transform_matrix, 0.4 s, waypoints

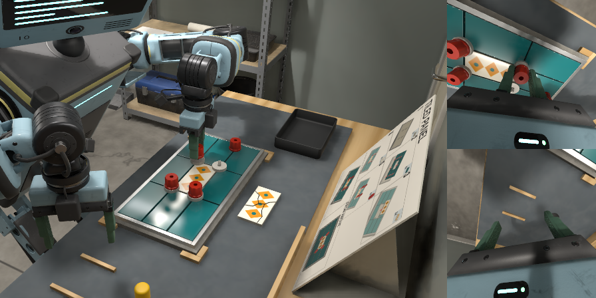R 441 -345 123, 1 0 -100, 82 58 1, 90. L 446 55 68, -1 0 -100, -16 99 0, 30. Base. Camera 873 -727 666, -34 76 -55, 90 44 4
right matrix: -0.579 0.815 0.006 0.441 0.815 0.579 0.003 -0.345 -0.001 0.007 -1.000 0.123; gripper: 0.090
left matrix: -0.987 -0.159 -0.005 0.446 -0.159 0.987 -0.004 0.055 0.006 -0.003 -1.000 0.068; gripper: 0.030
base: 0.000 0.000 0.000

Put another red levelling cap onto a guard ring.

right matrix: -0.579 0.815 0.005 0.442 0.815 0.579 0.002 -0.344 -0.001 0.005 -1.000 0.123
left matrix: -0.696 0.718 0.003 0.449 0.718 0.696 0.001 0.059 -0.001 0.003 -1.000 0.066; gripper: 0.000
